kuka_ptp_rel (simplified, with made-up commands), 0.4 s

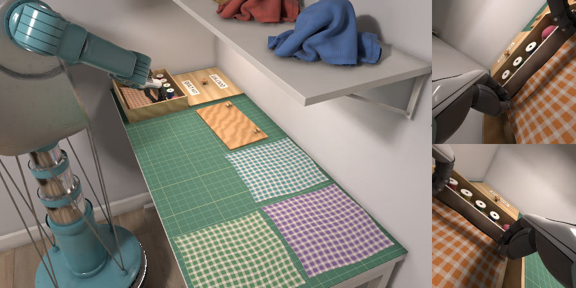R joints 56 -2 -101 66 11 -76 115, 488 27 843, 16 5 -99, 92 -36 14, 0, tips 16 42 123, 21 54 125, 4 54 124. L joints 24 18 -24 75 23 -43 -6, 557 213 843, 16 4 -99, -92 37 -14, 0, tips 16 -41 123, 21 -55 125, 4 -55 124. Torso joints 420. Base. Camera -246 -1105 1587, 55 59 -59, 71 -70 -4

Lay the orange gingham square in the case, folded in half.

R: PTP_REL {A1 -3.18, A2 -0.14, A3 4.15, A4 -1.01, A5 -3.90, A6 -0.33, A7 -2.35}
R: GRIP(17.1)
R: SET_thumb({thumb_x -0.7, thumb_y -21.8, thumb_z 4.3})
R: SET_index({index_x 0.5, index_y 18.0, index_z 3.2})
R: SET_middle({middle_x -0.1, middle_y 12.0, middle_z 2.2})
L: PTP_REL {A1 -0.35, A2 -0.36, A3 0.17, A4 -0.44, A5 -0.78, A6 0.56, A7 0.47}
L: GRIP(16.9)
L: SET_thumb({thumb_x -1.1, thumb_y 20.3, thumb_z 5.2})
L: SET_index({index_x -0.3, index_y -16.2, index_z 3.2})
L: SET_middle({middle_x 0.5, middle_y -12.3, middle_z 2.2})
